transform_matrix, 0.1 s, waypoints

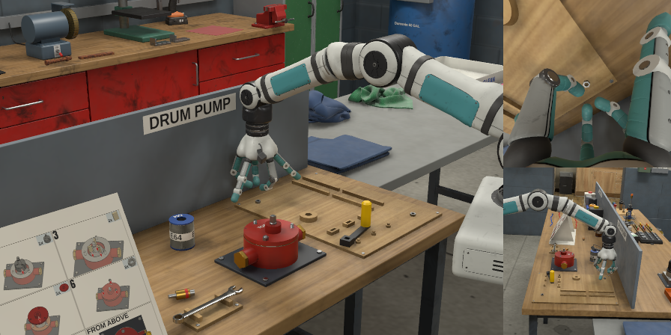R 741 -232 891, 0 0 -100, 92 -39 0, 24, tips 0 -20 133, 110 -35 132, 12 16 133, -12 16 133, -112 -36 130. Base. Camera -1 1384 1613, 40 -85 -35, -91 -42 -1
matrix: 0.389 0.921 0.001 0.741 0.921 -0.389 0.003 -0.232 0.003 -0.001 -1.000 0.891; gripper: 0.024; thumb: 0.000 -0.020 0.133; index: 0.110 -0.035 0.132; middle: 0.012 0.016 0.133; ring: -0.012 0.016 0.133; little: -0.112 -0.036 0.130
base: 0.000 0.000 0.000

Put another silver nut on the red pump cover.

matrix: 0.557 0.830 0.001 0.740 0.830 -0.557 0.003 -0.232 0.003 -0.001 -1.000 0.883; index: 0.113 -0.036 0.129; middle: 0.011 0.017 0.133; little: -0.113 -0.037 0.129
